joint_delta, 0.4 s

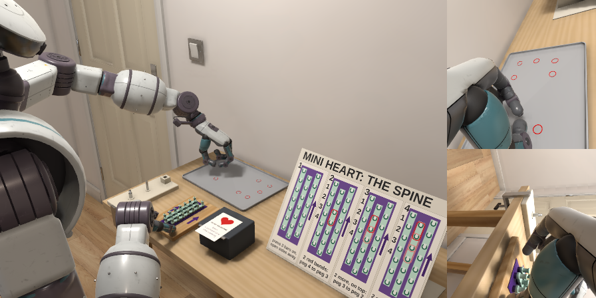R joints 26 13 -50 128 13 -57 -62, 464 191 39, 75 19 -64, -21 98 5, 46, tips 21 13 152, 21 103 153, 8 55 93. L joints 105 58 -105 78 123 -40 -45, 781 366 46, -7 -9 -99, -68 74 -1, 0, tips 24 -43 132, 27 -71 134, 9 -55 92. Torso joints 476. Camera 20 -893 832, 48 76 -44, 83 -55 -5

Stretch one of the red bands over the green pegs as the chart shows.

R498503499496500507499501t500500500i500500500m500500500 Lt500500501i500498501m500499500
